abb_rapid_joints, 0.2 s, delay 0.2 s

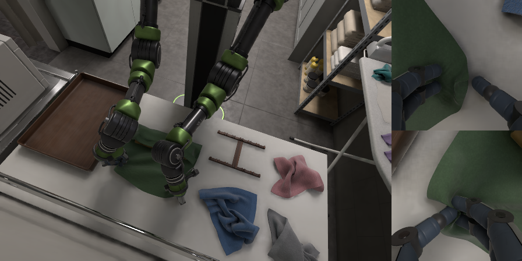R joints -14 36 64 -33 -80 -121, 706 -120 911, -2 1 -100, -71 71 2, 0, tips 0 -7 146, 12 2 147, -12 4 147. L joints -14 39 53 -35 -72 -116, 720 121 867, -1 -1 -100, 71 71 -1, 36, tips 0 27 145, 12 -26 147, -12 -26 147. Torso joints 649. Base. Camera 864 177 1628, -48 -8 -87, -32 94 9
T_ROB_R: MoveAbsJ [-14.4,36.2,64.4,-33.3,-80.3,-121.1], vmax, fine, tool0;
T_ROB_R: g_MoveTo 0.0;
T_ROB_R: Set_thumb [0.0,-7.5,145.5];
T_ROB_R: Set_index [11.5,2.4,147.5];
T_ROB_R: Set_middle [-11.5,3.7,146.7];
T_ROB_L: MoveAbsJ [-14.0,38.5,53.1,-34.6,-72.0,-115.6], vmax, fine, tool0;
T_ROB_L: g_MoveTo 35.8;
T_ROB_L: Set_thumb [0.0,26.9,145.4];
T_ROB_L: Set_index [11.5,-26.1,146.9];
T_ROB_L: Set_middle [-11.5,-26.0,147.0];
Set_torso [649.2];
Set_base [0.0,0.0,0.0];

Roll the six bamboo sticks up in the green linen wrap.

T_ROB_R: MoveAbsJ [-14.4,36.3,64.3,-33.3,-80.2,-121.1], vmax, fine, tool0;
T_ROB_R: Set_thumb [0.0,19.7,129.2];
T_ROB_R: Set_index [11.5,-20.7,134.9];
T_ROB_R: Set_middle [-11.5,-17.8,135.3];
T_ROB_L: MoveAbsJ [-14.2,38.4,53.0,-34.7,-72.0,-115.3], vmax, fine, tool0;
T_ROB_L: g_MoveTo 24.8;
T_ROB_L: Set_thumb [0.0,21.8,145.3];
T_ROB_L: Set_index [11.5,-20.1,146.8];
T_ROB_L: Set_middle [-11.5,-20.1,146.9];
Set_base [0.0,0.1,0.0];
